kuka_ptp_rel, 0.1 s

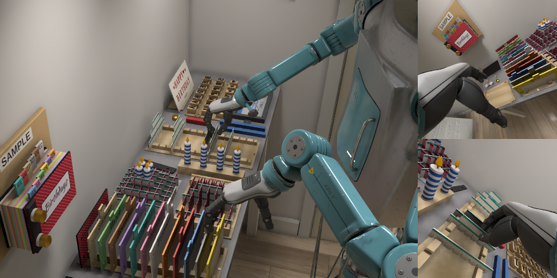R joints 2 58 -33 101 4 -43 70, 421 -405 61, 13 -4 -99, 96 -26 13, 8, tips 15 36 124, 24 58 125, 7 58 125. L joints 40 59 -48 139 35 -88 64, 390 230 267, 0 0 -100, -100 0 0, 96, tips 15 12 123, 21 -106 124, 4 -106 125. Torso joints 436. Base. Camera 480 1007 1016, -2 -82 -57, -100 0 3

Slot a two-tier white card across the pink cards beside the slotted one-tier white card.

R: GRIP(8.1)
